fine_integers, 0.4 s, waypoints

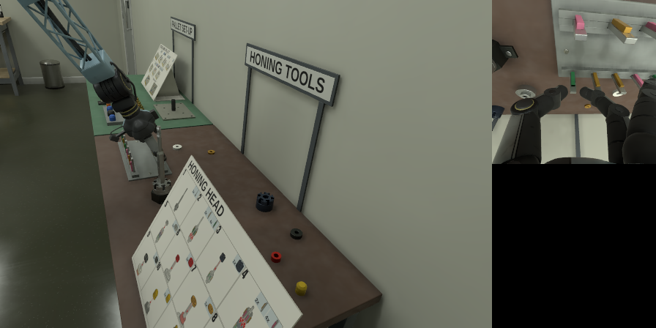R 746 -96 78, 41 -22 -89, 57 82 6, 21, tips 0 -24 176, 30 122 159, 0 21 178, -30 125 157. Camera 15 -759 580, 80 36 -48, 45 -89 9
74618,-9570,7771,8131,25400,-1211,2121,0,-2364,17560,3034,12196,15949,0,2087,17777,-3034,12480,15668

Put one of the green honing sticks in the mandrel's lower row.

74634,-9665,6887,8128,25398,-1224,889,0,-1712,17558,3034,12441,15708,0,1420,17776,-3034,12545,15646
